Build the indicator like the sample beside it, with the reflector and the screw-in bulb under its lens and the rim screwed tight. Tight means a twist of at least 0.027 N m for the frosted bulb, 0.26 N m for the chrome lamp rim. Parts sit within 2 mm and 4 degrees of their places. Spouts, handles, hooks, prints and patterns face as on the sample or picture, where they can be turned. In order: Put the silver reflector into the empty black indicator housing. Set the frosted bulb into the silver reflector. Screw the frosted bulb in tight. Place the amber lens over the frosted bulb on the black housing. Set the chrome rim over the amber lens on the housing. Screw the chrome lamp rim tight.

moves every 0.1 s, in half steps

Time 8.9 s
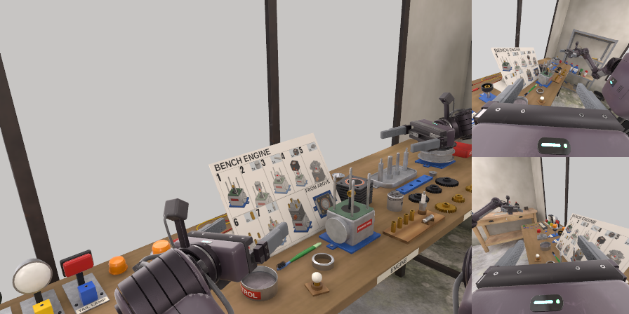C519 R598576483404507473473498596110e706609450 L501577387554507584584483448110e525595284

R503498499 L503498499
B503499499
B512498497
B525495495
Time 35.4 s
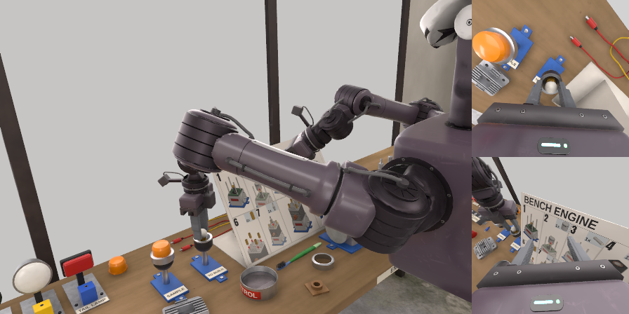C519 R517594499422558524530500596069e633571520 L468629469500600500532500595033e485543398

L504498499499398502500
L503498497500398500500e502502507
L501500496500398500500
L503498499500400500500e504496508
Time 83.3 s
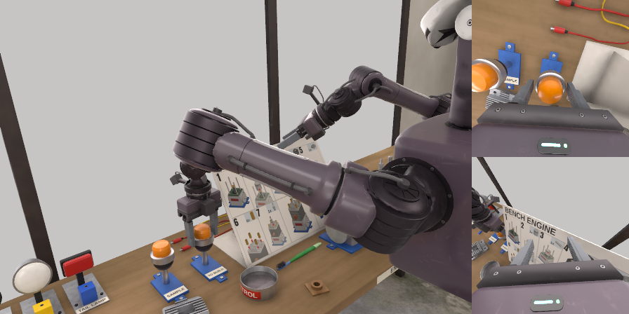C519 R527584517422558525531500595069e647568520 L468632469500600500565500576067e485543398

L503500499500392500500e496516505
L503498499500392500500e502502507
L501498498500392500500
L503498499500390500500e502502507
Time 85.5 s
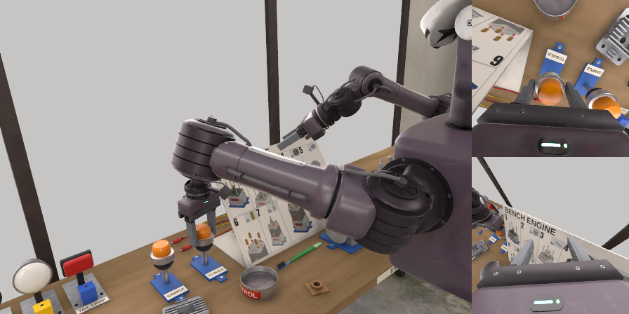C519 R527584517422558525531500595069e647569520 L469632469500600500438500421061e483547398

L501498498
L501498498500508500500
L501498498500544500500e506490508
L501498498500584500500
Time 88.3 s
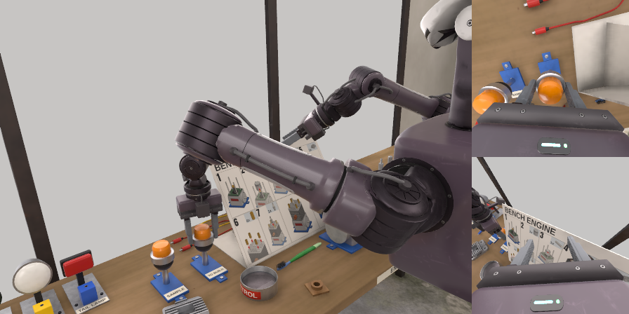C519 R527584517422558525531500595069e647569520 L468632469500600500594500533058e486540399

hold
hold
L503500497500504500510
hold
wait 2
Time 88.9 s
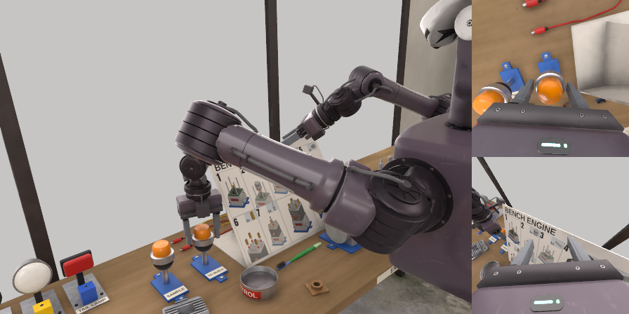C519 R527583517422558525531500595069e647569520 L469632469500600500595500532066e486540399

L501498498
hold
hold
hold
L501482498
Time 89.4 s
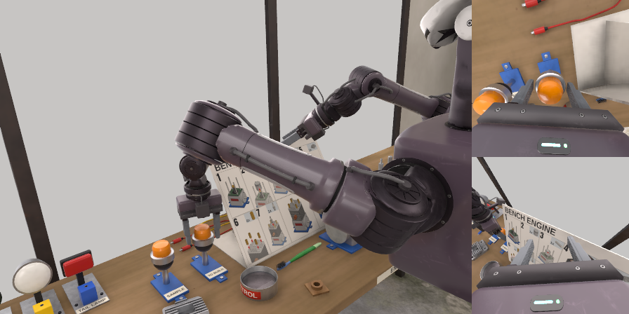C519 R527584517422558525531500595069e647569520 L469633469500600500595500531067e486540399

L501464498
L503450499
L503444499502500501500
L502446501507498504500
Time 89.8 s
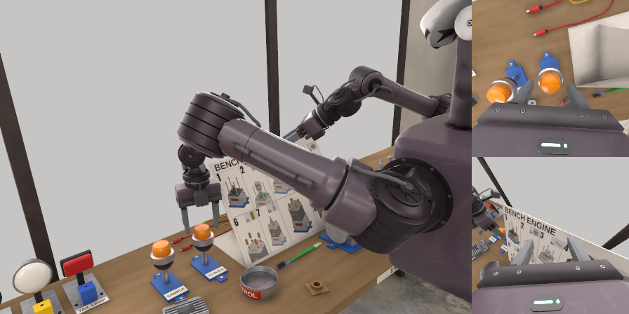C519 R527584517422558525531500595069e647569520 L468623469500600501595500531067e488535397

L499452502515498507500
L497456501522498509500
L497458503530496511500
L498456506534496513500
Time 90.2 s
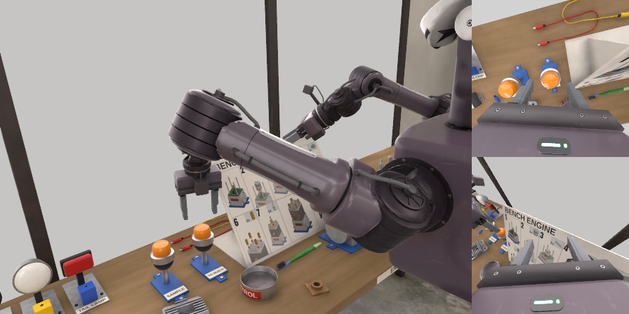C519 R527584517422558525531500595069e647569520 L468614470494599514594501533067e486534385

L498456506533496515511
L498456508533496515500
L500456508534496513521
L499454510534496513500
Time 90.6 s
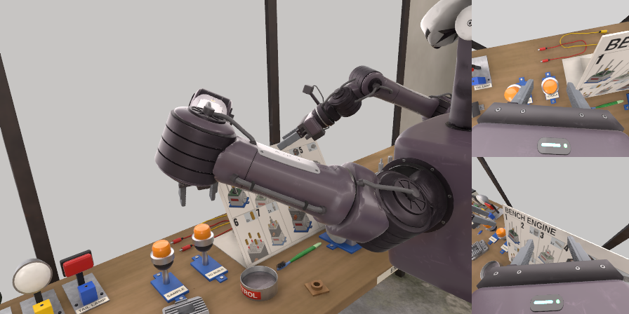C519 R527583517422558525531500595069e647569520 L467605471483591538593502537068e484537369

L499452510532494512526
L499448510534494513500e502516454
L501444511534496513500
L503436511532496512500
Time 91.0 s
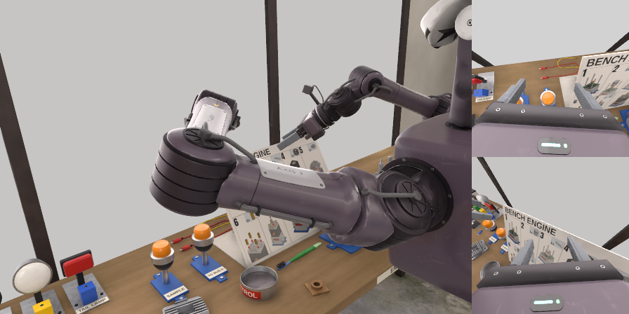C519 R527583517422558525531500595069e647569520 L466592474472574561591501541100e484541357

L502434513528494511500
L503446511522494509500
L504464508515496507500
L503480503
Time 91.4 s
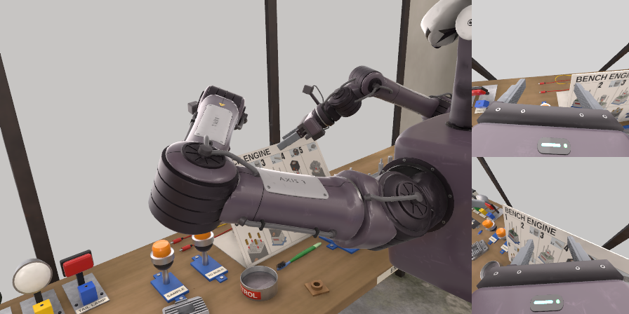C519 R527584517422558525531500595069e647569520 L467581477464561571589500545100e485544353

L503494499502500501500
hold
L503500499
hold
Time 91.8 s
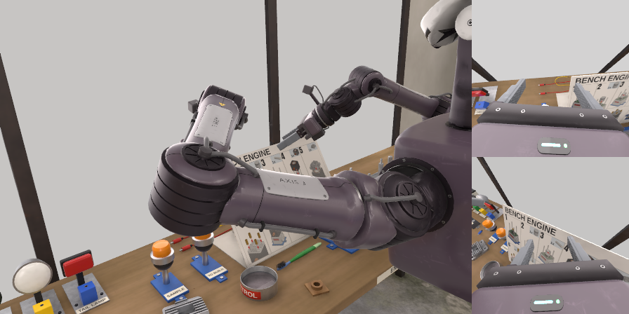C519 R527584517422558525531500595069e647569520 L466580477464560572589500545100e485544353

hold
hold
hold
L502498501
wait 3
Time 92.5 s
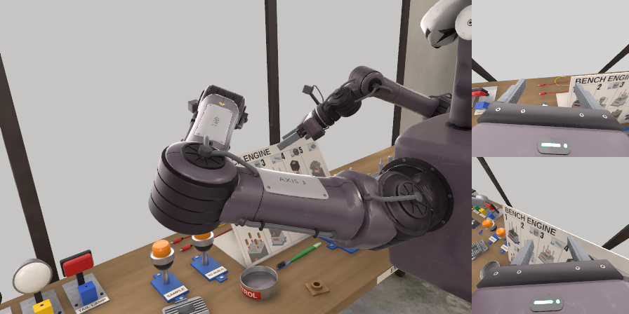C519 R527583517422558525531500595069e647569520 L466580477464560572589500545100e485544353

hold
hold
hold
hold
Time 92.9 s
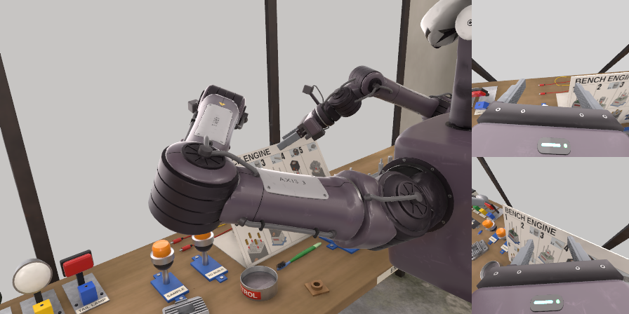C519 R527583517422558525531500595069e647569520 L466580477464560572589500545100e485544353

hold
hold
hold
hold
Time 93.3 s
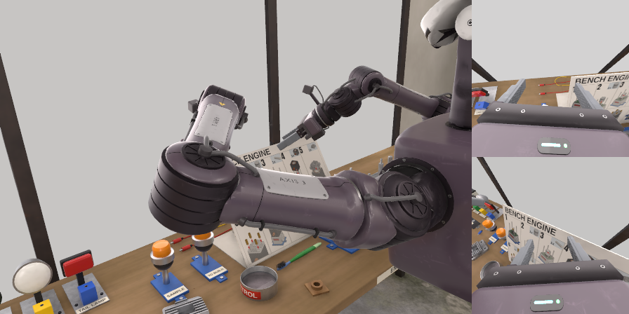C519 R527583517422558525531500595069e647569520 L466580477464560572589500545100e485544353

done
